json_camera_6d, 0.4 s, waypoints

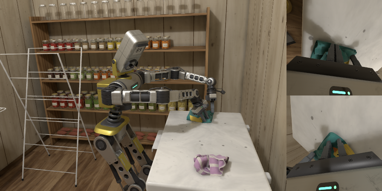R 419 155 1650, 49 80 35, -73 59 -35, 20. L 492 111 1749, 3 100 -5, -13 -5 -99, 3. Base. Camera 1535, -4 -95 -30
{"right": {"position": [0.419, 0.155, 1.650], "rotation": [0.485, 0.089, -0.870, -0.727, 0.593, -0.345], "gripper": 0.020}, "left": {"position": [0.492, 0.111, 1.749], "rotation": [0.991, -0.037, -0.131, -0.133, -0.048, -0.990], "gripper": 0.003}, "base": [0.000, 0.000, 0.000]}

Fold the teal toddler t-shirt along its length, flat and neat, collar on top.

{"right": {"position": [0.420, 0.156, 1.650], "rotation": [0.485, 0.089, -0.870, -0.727, 0.594, -0.345], "gripper": 0.020}, "left": {"position": [0.492, 0.088, 1.744], "rotation": [0.991, -0.038, -0.130, -0.133, -0.080, -0.988], "gripper": 0.005}, "base": [0.000, 0.000, 0.000]}
